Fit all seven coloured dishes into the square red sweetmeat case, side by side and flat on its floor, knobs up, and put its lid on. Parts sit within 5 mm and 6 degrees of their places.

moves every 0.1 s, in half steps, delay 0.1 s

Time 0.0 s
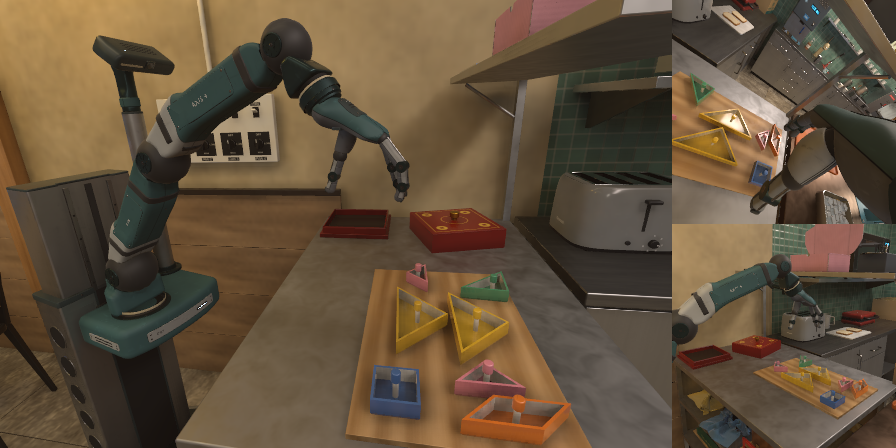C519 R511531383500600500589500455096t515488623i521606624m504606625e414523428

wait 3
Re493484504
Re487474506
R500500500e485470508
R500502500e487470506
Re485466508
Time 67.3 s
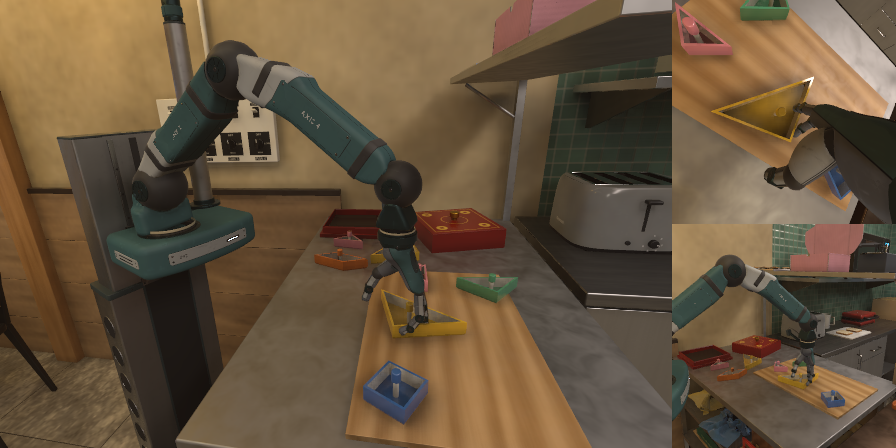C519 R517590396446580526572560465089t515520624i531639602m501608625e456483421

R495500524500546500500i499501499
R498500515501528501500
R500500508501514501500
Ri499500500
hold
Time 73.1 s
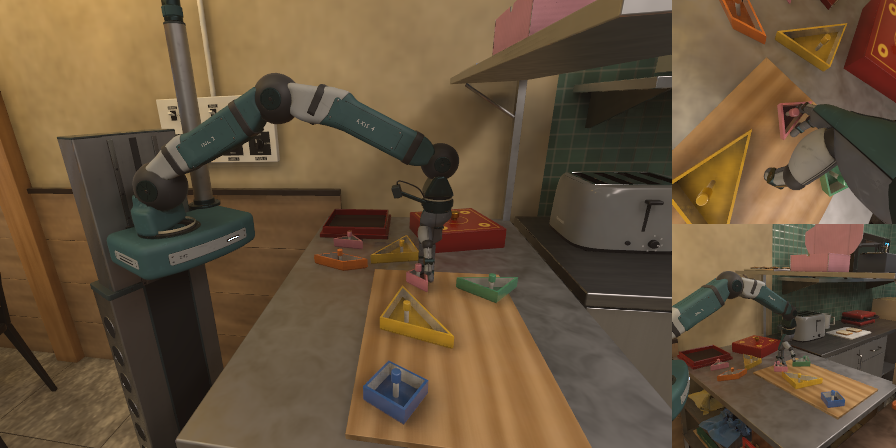C519 R547589423483580442522560577089t514520624i526640601m504607625e471496440

R471502507500558500500
R466500510500570500500i499500500
R467500514500570500500
R471500515500560500500
R481500512500544500500
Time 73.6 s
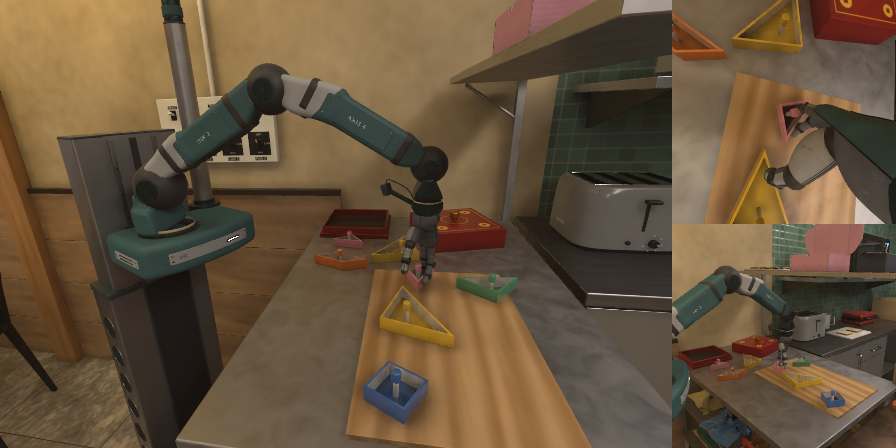C519 R538590426454580461561560552089t514520624i526640601m504607625e468491439

R488500508500528500500
R496500504500514500500
R499500501
hold
hold
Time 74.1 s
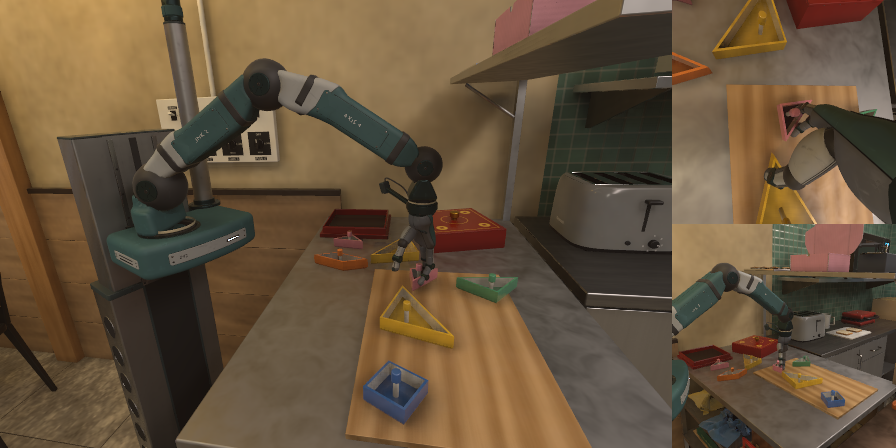C519 R536590428450580467567560543089t514520624i526640601m504607625e467490440

hold
R499498501500502500500
hold
R500494500500500500500
R500480497500496500500
R502464496500494500500
R500450497500494500500
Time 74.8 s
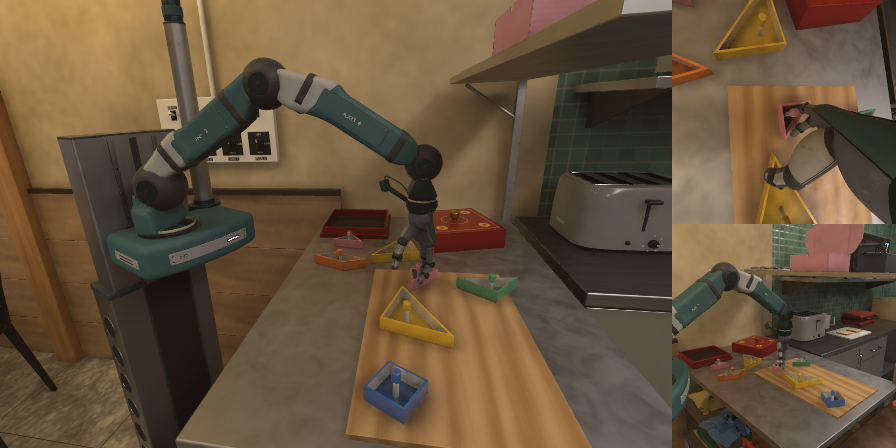C519 R536587428450580467567560544089t514520624i526640601m504607625e465488440

R500446497500494500500
R501456499
R500472500
R500486500
hold
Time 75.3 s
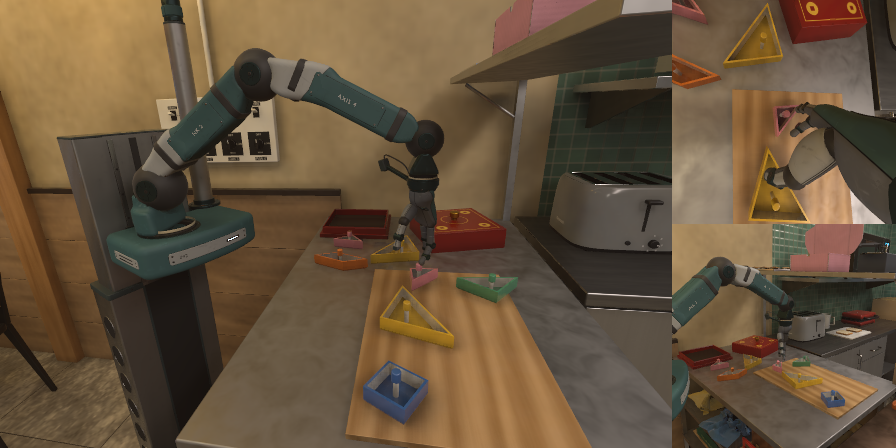C519 R536576427451580465565560546089t514520624i526640601m504607625e463484440

hold
R500500500
R500500503i498483514m500494500
R501500513500502497500i495447525m500488500
R503502527499506490500i496450521m500488500
R509504551500512482500i498465509m500488500
